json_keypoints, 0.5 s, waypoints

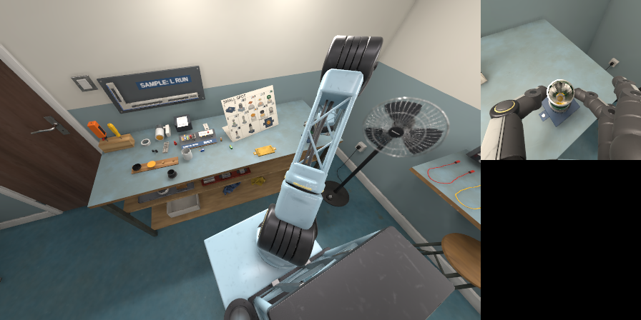R 567 -677 118, 53 -56 -64, -73 -69 0, 46, tips 0 -36 176, 30 101 174, 0 33 178, -30 101 173. Base. Camera 8 170 857, 55 -27 -79, -43 -90 0
{"arm": {"points": [503.3, -610.3, 194.8, 590.8, -654.6, 118.1, 542.7, -700.3, 118.3], "thumb": [0.0, -36.2, 176.0], "index": [30.3, 101.1, 173.7], "middle": [0.0, 33.4, 178.1], "ring": [-30.3, 101.3, 173.3]}, "base": [0.0, 0.0, 0.000]}

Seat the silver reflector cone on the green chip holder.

{"arm": {"points": [503.9, -611.5, 190.2, 586.0, -660.9, 113.5, 548.8, -696.2, 113.7], "thumb": [0.0, -30.3, 174.9], "index": [30.3, 96.9, 175.3], "middle": [0.0, 24.4, 176.3], "ring": [-30.3, 94.7, 176.1]}}
